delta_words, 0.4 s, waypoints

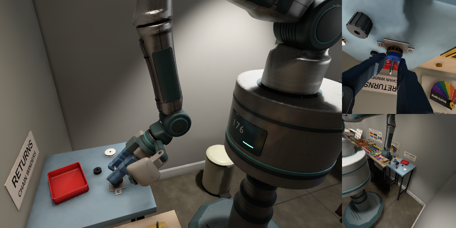R -154 452 421, -70 68 -24, 26 -7 -96, 32. Base. Camera 496, 2 49 87, 100 -3 0

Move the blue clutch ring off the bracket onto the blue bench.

R right 2 up 57 away 7 cw 1 close 6
